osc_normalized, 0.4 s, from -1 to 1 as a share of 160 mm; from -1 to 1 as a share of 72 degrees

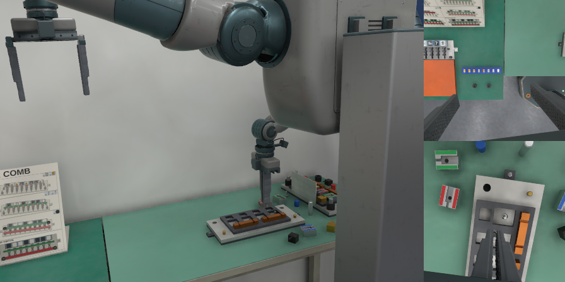R 445 -111 84, 1 -1 -100, -99 15 -1, 6. L 401 529 534, 0 0 -100, 0 -100 0, 128. Base. Camera -500 593 608, 86 -45 -25, -48 -88 -5

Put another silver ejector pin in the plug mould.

[-0.039, 0.095, -0.148, 0.000, 0.000, 0.000, 1.00, -0.001, 0.002, -0.001, 0.000, 0.000, 0.000, -1.00, 0.000, 0.000, 0.000]
